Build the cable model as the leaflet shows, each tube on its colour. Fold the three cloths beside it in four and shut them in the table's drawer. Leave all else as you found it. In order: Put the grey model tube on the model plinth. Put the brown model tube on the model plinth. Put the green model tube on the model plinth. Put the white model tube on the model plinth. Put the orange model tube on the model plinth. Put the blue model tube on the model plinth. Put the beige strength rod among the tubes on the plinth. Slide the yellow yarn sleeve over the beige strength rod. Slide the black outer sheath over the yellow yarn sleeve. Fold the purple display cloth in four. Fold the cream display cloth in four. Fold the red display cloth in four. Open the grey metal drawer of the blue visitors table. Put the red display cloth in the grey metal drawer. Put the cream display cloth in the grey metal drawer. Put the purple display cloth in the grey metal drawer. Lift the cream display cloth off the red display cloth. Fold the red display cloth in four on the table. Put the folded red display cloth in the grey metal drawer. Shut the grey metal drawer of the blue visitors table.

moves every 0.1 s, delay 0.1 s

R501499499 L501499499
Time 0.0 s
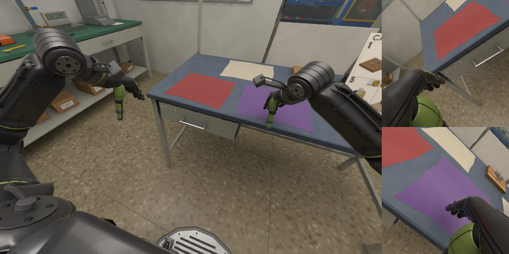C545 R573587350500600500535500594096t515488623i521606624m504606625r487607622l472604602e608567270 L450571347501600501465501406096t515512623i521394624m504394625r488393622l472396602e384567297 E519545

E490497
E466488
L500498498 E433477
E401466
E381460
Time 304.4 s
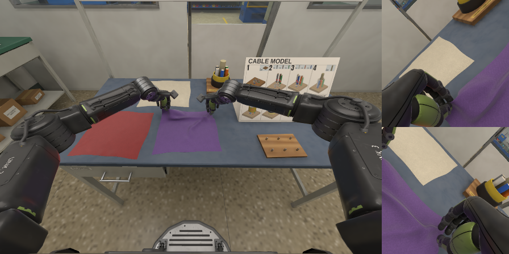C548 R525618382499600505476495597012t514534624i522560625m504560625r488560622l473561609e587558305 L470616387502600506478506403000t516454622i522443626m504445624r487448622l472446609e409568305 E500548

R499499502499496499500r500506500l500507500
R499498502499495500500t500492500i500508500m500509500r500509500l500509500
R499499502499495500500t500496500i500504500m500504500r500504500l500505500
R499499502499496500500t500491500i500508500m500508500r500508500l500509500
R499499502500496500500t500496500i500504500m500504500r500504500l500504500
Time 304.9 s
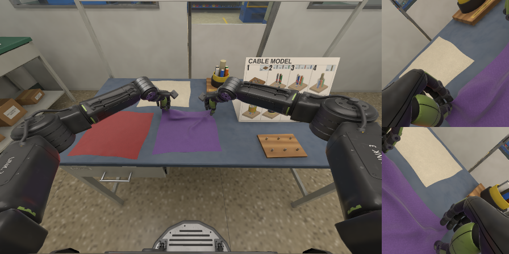C548 R524618384499600503468497595030t515525625i521570625m504570625r488570622l473572609e586558306 L470616387502600506478506403000t516454622i522443626m504445624r487448622l472446609e409568305 E500548

R499499502500496500500t500492500i500508500m500508500r500508500l500508500
R499499502499497500500t500496500i500504500m500504500r500504500l500504500
R500498502499497500500t500493500i500506500m500506500r500506500l500506500
hold
R500499500500499500500t500496500i500504500m500504500r500504500l500504500
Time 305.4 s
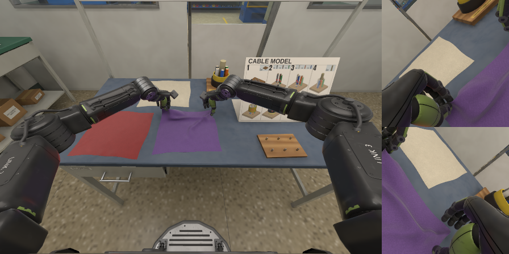C548 R524618386499600501462499593048t515516625i521579625m504579625r487579622l472581610e585558306 L470616387502600506478506403000t516454622i522443626m504445624r487448622l472446609e409568305 E500548

R500499500500499500500i500502500
R500499499
Rt500499500
R500499499
hold
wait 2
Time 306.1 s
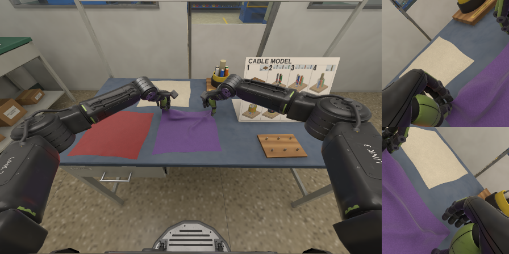C548 R524618386499600501461499592054t515512625i521581625m504582625r487582622l472584610e584559306 L470616387502600506478506403000t516454622i522443626m504445624r487448622l472446609e409568305 E500548

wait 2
R500502499
R500504499
R500505498
R500505498
R500505499
R500505499
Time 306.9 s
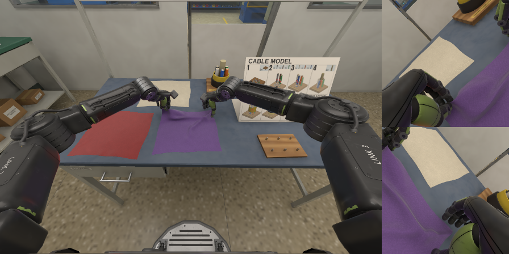C548 R523621386499600501461499592054t515512625i521581625m504582625r487582622l472584610e584560306 L470616387502600506478506403000t516454622i522443626m504445624r487448622l472446609e409568305 E500548

R500504499
R500504499
R500504499
R500504498
R500503498
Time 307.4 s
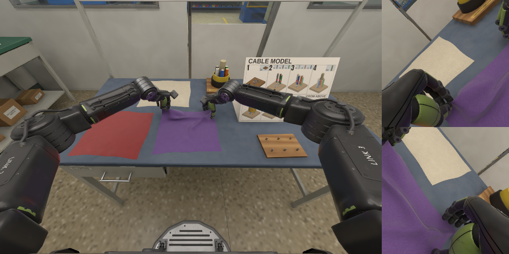C548 R523624386499600501461499592054t515512625i521581625m504582625r487582622l472584610e583562306 L470616387502600506478506403000t516454622i522443626m504445624r487448622l472446609e409568305 E500548

R500502499
R501502499
R500502499
R500502499
R500501499
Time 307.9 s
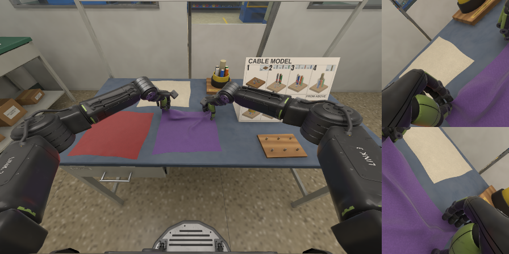C548 R523625386499600501461499592054t515512625i521581625m504582625r487582622l472584610e583563306 L470616387502600506478506403000t516454622i522443626m504445624r487448622l472446609e409568305 E500548

R501501499
R501502499
R500502498
R500499499
hold
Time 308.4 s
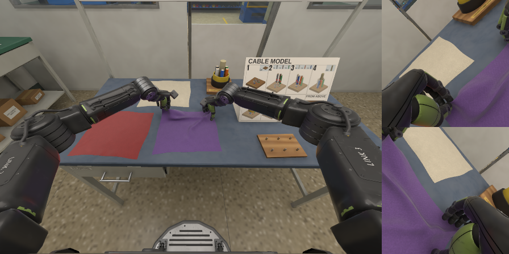C548 R523626386499600501461499592054t514512624i521581625m504582625r487582622l472584610e583563307 L470616387502600506478506403000t516454622i522443626m504445624r487448622l472446609e409568305 E500548

hold
hold
Rt501500500
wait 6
Rt500500499
hold
hold
hold
Rt500500501
hold
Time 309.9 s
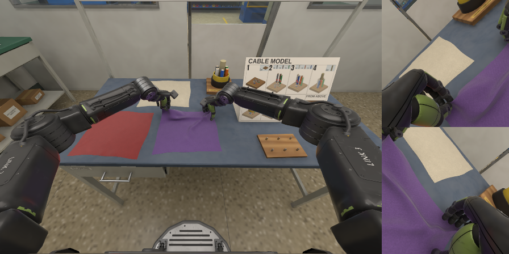C548 R523626386499600501461499592054t515512624i521581625m504582625r487582622l472584610e583563306 L470616387502600506478506403000t516454622i522443626m504445624r487448622l472446609e409568305 E500548

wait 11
Rt499500499
hold
hold
hold
R500500498t501500501
R500502498
R500503498
hold
hold
Rt501499500
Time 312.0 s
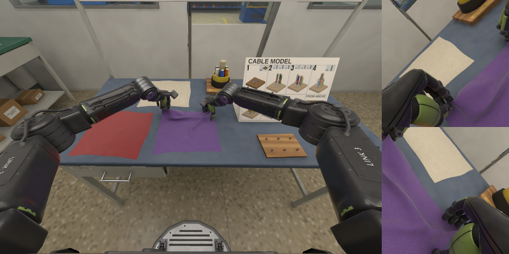C548 R523626386499600501461499592054t514513624i521581625m504582625r487582622l472584610e583563307 L470616387502600506478506403000t516454622i522443626m504445624r487448622l472446609e409568305 E500548

R501503499
Rt501500500r500496500l500495500
Rt501507500i500496500m500498500r500494500l500494500
Rt501515498i500492499m500496499
Rt502523496i500488498m500494499
R501502498501500500500t502523495i500488498m500493499r500497500l500497500
Rt501516497i500490499m500492500r500495500l500494500
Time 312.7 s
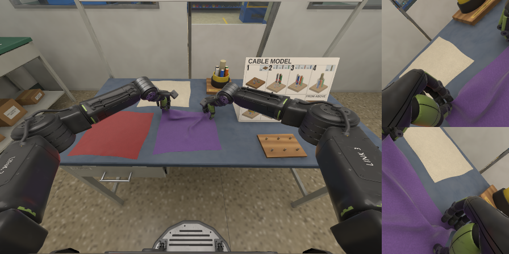C548 R523626386499600501461499592037t515524623i521574625m504578624r487576622l472578610e583563307 L470616387502600506478506403000t516454622i522443626m504445624r487448622l472446609e409568305 E500548

R500501498t500507499m500493500r500493500l500493500
R500502498t499484505i500506502m500499502r500499500l500499500
R500499499t499482504i500509502m500502502
Ri500511502m500504502
R500500499t499490501i500505501
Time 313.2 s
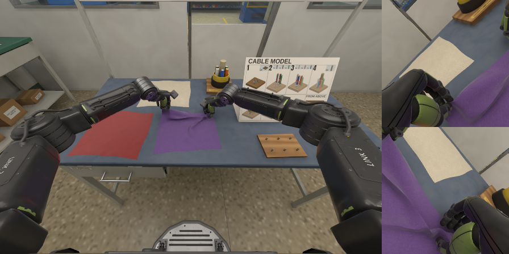C548 R524626386499600502461498592027t516529623i521570625m504571625r487572622l472574610e583564306 L470616387502600506478506403000t516454622i522443626m504445624r487448622l472446609e409568305 E500548

Rt499493501i500499500
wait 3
Rm500500499
hold
Rt501499501m500499500
Rt501499500
hold
hold
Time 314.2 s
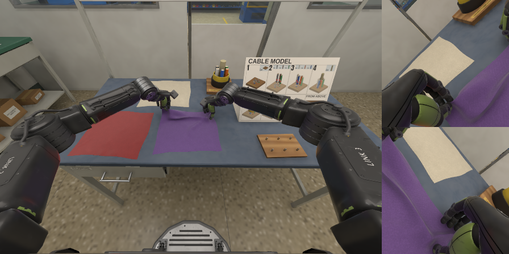C548 R524626386499600502461498592037t515520625i521573626m504572626r487573622l472575610e583563306 L470616387502600506478506403000t516454622i522443626m504445624r487448622l472446609e409568305 E500548

Rt501499500
hold
Rt501500501
hold
hold
Rt501500500
hold
hold
Rt501501500
hold
hold
hold
Rt501501500
Rt501501500
Rt501501499
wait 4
Rm500501500
hold
Rt500500501
hold
hold
Rt499500500
hold
hold
hold
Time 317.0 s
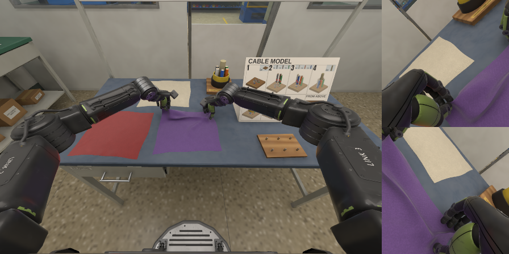C548 R523626386499600502461498592036t515521625i521572626m504573625r487573622l472575610e583563306 L470616387502600506478506403000t516454621i522443626m504445624r487448622l472446609e409568305 E500548

hold
Rt500499500
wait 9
Rt500499501
hold
hold
hold
hold
hold
Rt499498500
hold
hold
hold
hold
Rt500498500
hold
hold
hold
Rt500499500
hold
hold
hold
hold
hold
Rt500498500
hold
hold
hold
hold
hold
hold
Rt500499500
hold
hold
hold
hold
R501501498t500499501
R501502498
hold
R501503499t500500501i500499500m500499500r500496500l500496500
R501504498t500507499i500495499m500497499r500493500l500494500
R501504497t501514497i500492499m500495499
R502503496t502522494i500488497m500493498r500496500l501496500
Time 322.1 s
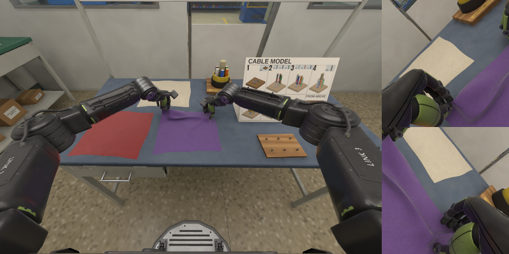C548 R524626386499600502461498592032t515524624i521570625m504571625r487568622l472570610e583563307 L470616387502600506478506403000t516454621i522443626m504445624r487448622l472446609e410568305 E500548

R502503497501500500500t502520494i500490498m500494499r500497500l501497500
R501502497t501514496i500492498m500494499r500497500l500496500
R501501496i500494499m500496500r500496500l500496500
R501502495t500504499m500496500r500496500l500496500
R501502496t500504499i500495499r500496500l500496500
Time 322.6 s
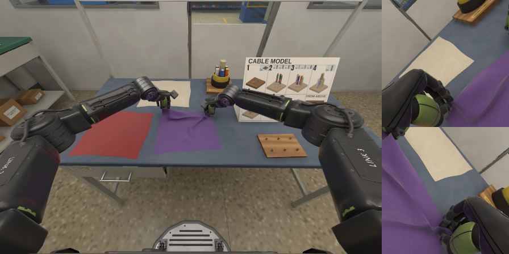C548 R524627385499600503461497592001t517545619i521559623m504563624r487563622l472564610e585564306 L470616387502600506478506403000t516454621i522443626m504445624r487448622l472446609e409568305 E500548

R502503496t500505499i499494499m500497500r500497500
R502503496500500500500t500506498m500497499r500497500l500497500
R502504496t500507497i499492498m501496499
R502504496r500497500l500498500
Rt500506498
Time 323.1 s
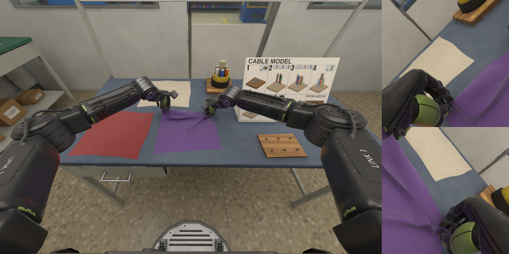C548 R525627384499600504461496592000t516545620i520559624m504559623r487558622l472560610e586564305 L470616387502600506478506403000t516454621i522443626m504445624r487448622l472446609e410568305 E500548

Rt500505499i500493498m500498500l500499500
Rt500503500i500494499l500499500
Rt500502500i500495499
Rt500500501r500499500l500498500
Rt500498501i500497499m500499500r500498500
Rt499497501i500498500
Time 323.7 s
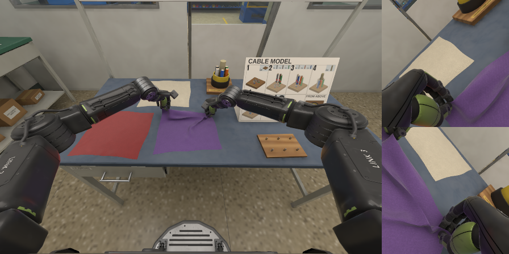C548 R525626384499600504461496592001t516542622i520557624m504559624r487556622l472557610e586564305 L470616387502600506478506403000t516454621i522443626m504445624r487448622l472446609e410568305 E500548

Rt499496501i500499501m500500501
Rt499495502i500500501
Rl500499500
Rr500499500
Rl500498500
hold
Rt500496501r500499500
hold
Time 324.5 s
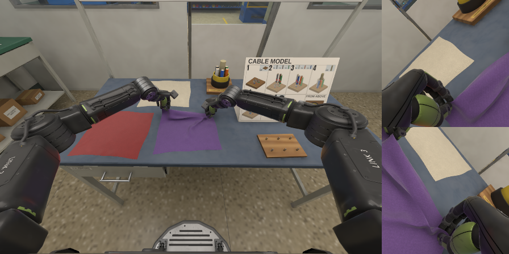C548 R525626384499600503462496592003t515539623i520557625m504558625r488553622l472555610e586564305 L470616387502600506478506403000t516454621i522443626m504445624r487448622l472446609e410568305 E500548

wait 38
R500500499500500500500t500499500i500499500m500499500
R501503498t500504499i500497499m500498499
R501504497499500500500t501510497i500494498m500497499
Rt502517493i500491496m500495498
Rt502517493i500490496
hold
hold
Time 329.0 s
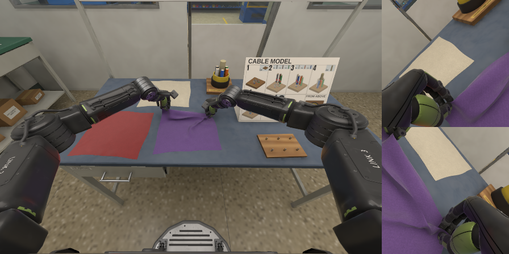C548 R525626384498600503462497592000t516542622i521555624m504557624r488553622l472555610e586564305 L470616387502600506478506403000t516454621i522443626m504445624r487448622l472446609e409568305 E500548

R500503498m500495498r500499500
hold
hold
Rl500499500
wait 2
R500501498
R500500498
R500497498
R500494498
R500490498
R501488498
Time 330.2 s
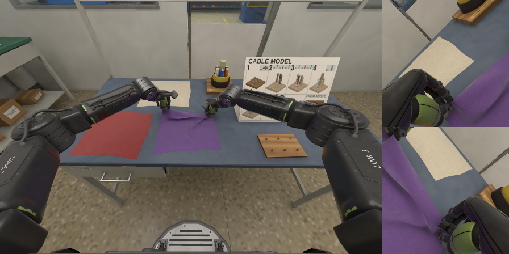C548 R525625383499600502462497592000t516542622i521556624m504556624r488552622l472554610e587563304 L470616387502600506478506403000t516454621i522443626m504445624r487448622l472446609e409568305 E500548

R502487498
R502487497
R502488497
R502488498
R502491499
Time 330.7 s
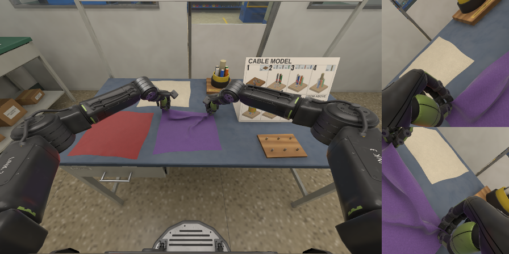C548 R526619382499600503462497592000t516542622i521556624m504556624r488552622l472554610e589560304 L470616387502600506478506403000t516454621i522443626m504445624r487448622l472446609e409568305 E500548

hold
hold
hold
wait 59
R500497497501500500500 L500497497501500500500
R500496495502500500500 L500495494
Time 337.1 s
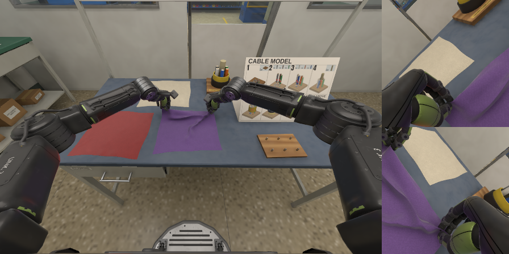C548 R526618382499600503461497592000t516542622i521556624m504556624r488552622l472554610e590560304 L470616387502600506478506403000t516454621i522443626m504445624r487448622l472446609e409568304 E500548

R500494492503500500500 L500493491502500500500
R500492490503500500500 L500491488503500500500
R500491488503500500500 L499489486504500500500
R500490486504500500500 L499488484505500500500
R500489485505500500500e511495494 L499487483505500500500
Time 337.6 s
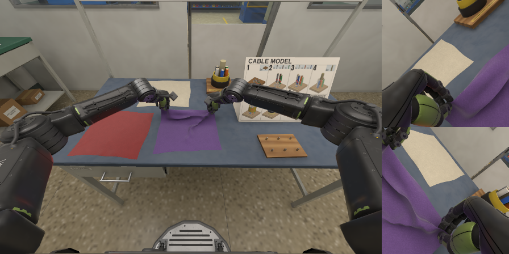C548 R526615379499600507462493592000t516542622i521556624m504556624r488552622l472554610e593559302 L470612382502599511478511403000t516454621i522443626m504445624r487448622l472446609e405568302 E500548

R501490485505500500500e512494493 L499488482504500500500
R501491485505500500500 L499488482504500500500
R500492484505500500500 L499489482505500500500
R500493483505500500500 L500492480506500500500
R500494482506500500500 L500493479507500500500
